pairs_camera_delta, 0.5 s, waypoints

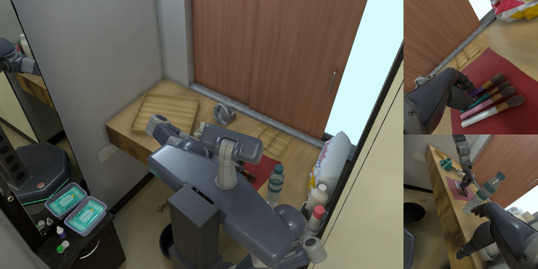R 342 394 1470, -5 45 89, -20 -88 43, 96, tips 15 -12 123, 21 106 124, 4 106 125, -13 107 122, -28 104 102. L 186 160 1789, 11 62 78, -66 63 -41, 7, tips 15 -35 124, 21 -57 126, 4 -57 125, -12 -55 122, -28 -54 109. Base. Camera 2235, -1 -70 -72

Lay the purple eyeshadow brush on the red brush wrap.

R: position x=+0 y=+0 z=+0 rotation rx=+0.1 ry=+0.0 rz=+0.0 | L: position x=+0 y=+3 z=+3 rotation rx=+0.1 ry=+0.7 rz=+1.1 grip=-7 thumb thumb_x=+0 thumb_y=-11 thumb_z=-3 index index_x=-1 index_y=+6 index_z=-2 middle middle_x=+0 middle_y=+2 middle_z=-1 ring ring_x=-1 ring_y=+2 ring_z=-1 little little_x=+0 little_y=+0 little_z=+0 | base forward=+0 left=+0 turn_left=+0.0
